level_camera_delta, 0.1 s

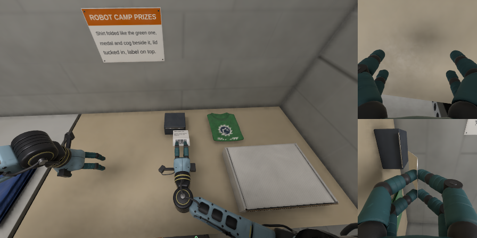R 11 546 323, -2 6 100, 0 -100 6, 0, tips 18 -5 130, 19 6 130, -19 6 130, -19 -5 130. L -349 512 210, -4 98 21, 98 0 21, 99, tips 19 58 131, 19 -57 132, -19 -58 131, -19 58 131. Base. Head -3 49. Camera 677, 0 75 66, 100 0 0

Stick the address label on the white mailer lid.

R544483472500499500500t500510495i500482490m500483491r500515492 L500500500500500500501t500500500i500499500m500501499r500500500 B500500500
